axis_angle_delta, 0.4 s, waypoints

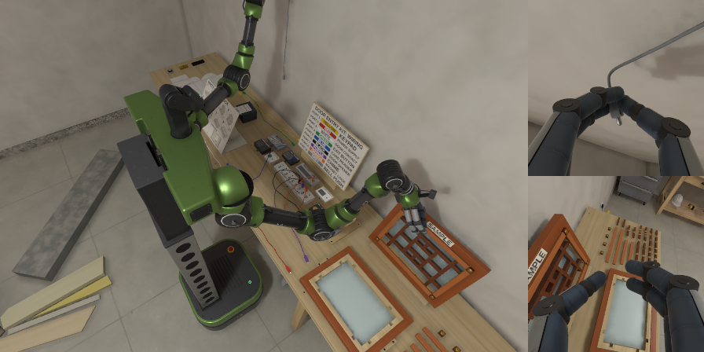R 604 -597 482, 1 -77 -64, -92 -26 30, 21, tips 0 -20 146, 12 19 146, -12 19 146. L 782 559 930, 84 28 46, 14 72 -68, 0, tips 0 9 144, 12 0 143, -12 -13 146. Base. Camera -101 -710 1360, 33 52 -79, 85 -53 0

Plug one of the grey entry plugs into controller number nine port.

right position: 0.0 0.0 0.1; thumb: 0.0 0.0 -0.1; index: 0.0 0.0 0.0; middle: 0.0 0.1 0.0
left position: 0.0 0.0 0.1; thumb: 0.0 -0.6 -0.2; index: 0.0 0.0 -0.1; middle: 0.0 1.4 -0.7
base: 0.0 0.0 0.0
